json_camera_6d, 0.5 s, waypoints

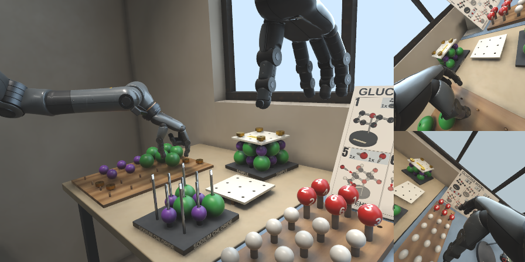R 129 -51 378, 8 98 20, 80 -18 57, 96, tips 17 -13 122, 29 106 123, 6 107 125, -18 107 121. L -71 69 899, 7 98 20, -99 9 -11, 36, tips 17 -11 124, 27 -82 125, 6 -44 75, -13 -40 66. Base. Camera 329, -8 -98 -20
{"right": {"position": [0.129, -0.051, 0.378], "rotation": [-0.594, -0.120, 0.795, 0.801, -0.181, 0.571], "gripper": 0.096, "thumb": [0.017, -0.013, 0.122], "index": [0.029, 0.106, 0.123], "middle": [0.006, 0.107, 0.125], "ring": [-0.018, 0.107, 0.121]}, "left": {"position": [-0.071, 0.069, 0.899], "rotation": [0.125, 0.186, -0.974, -0.989, 0.095, -0.109], "gripper": 0.036, "thumb": [0.017, -0.011, 0.124], "index": [0.027, -0.082, 0.125], "middle": [0.006, -0.044, 0.075], "ring": [-0.013, -0.040, 0.066]}, "base": [0.000, 0.000, 0.000]}

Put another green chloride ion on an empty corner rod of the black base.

{"right": {"position": [0.129, -0.051, 0.377], "rotation": [-0.594, -0.120, 0.795, 0.801, -0.181, 0.571], "gripper": 0.096, "thumb": [0.017, -0.013, 0.122], "index": [0.029, 0.106, 0.124], "middle": [0.006, 0.107, 0.125], "ring": [-0.018, 0.107, 0.121]}, "left": {"position": [-0.086, 0.055, 0.985], "rotation": [0.143, 0.191, -0.971, -0.986, 0.108, -0.124], "gripper": 0.036, "thumb": [0.017, -0.010, 0.124], "index": [0.027, -0.082, 0.125], "middle": [0.006, -0.044, 0.075], "ring": [-0.013, -0.040, 0.066]}, "base": [0.000, 0.000, 0.000]}
